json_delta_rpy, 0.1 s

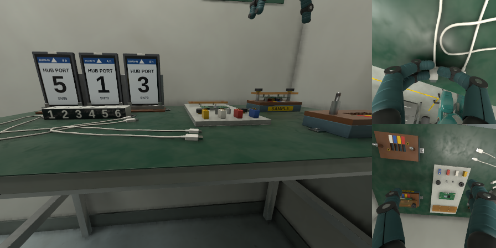R 505 -339 273, 0 0 -100, 0 100 0, 126, tips 0 -75 146, 12 74 147, -12 74 147. L 453 353 9, -2 0 -100, 23 -97 -1, 8, tips 0 14 129, 12 -7 129, -12 -14 130. Base. Camera 180 -22 102, 94 -23 -26, -24 -97 0

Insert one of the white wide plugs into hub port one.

{"left": {"position": {"x": 0.2, "y": -0.2, "z": 5.9}, "grip": 0.00}}
